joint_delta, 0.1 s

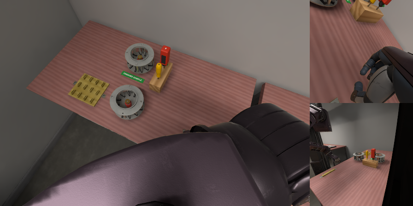R joints -30 49 -53 120 -41 -66 101, 154 -191 85, -1 0 -100, 96 -28 -1, 7, tips 14 25 90, 15 53 92, 6 36 62, -8 34 56, -18 33 50. Torso joints 909. Base. Head -20 67. Camera 103 -23 786, 37 -13 -92, -34 -94 0

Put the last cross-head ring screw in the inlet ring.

R413532521468427517630501t500500500i500500500m500500500r500500500l500500499
